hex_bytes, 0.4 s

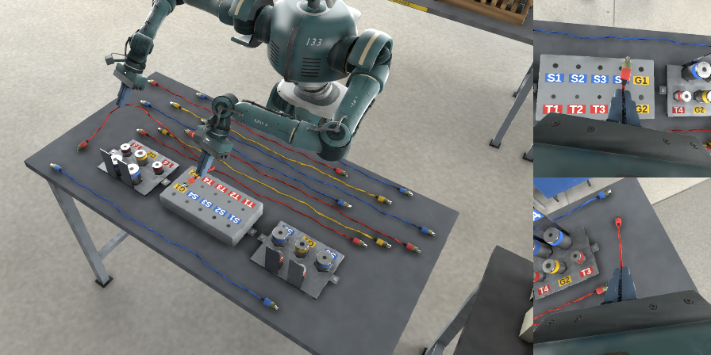R -460 961 1186, -40 82 -40, -71 -1 70, 2. L -159 947 869, -34 87 -36, -71 1 70, 3. Base. Camera 1069, 2 74 67, 100 -3 0

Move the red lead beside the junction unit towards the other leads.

5117CE86884C828778FFF66B8469387EA7F9830FEE800800800
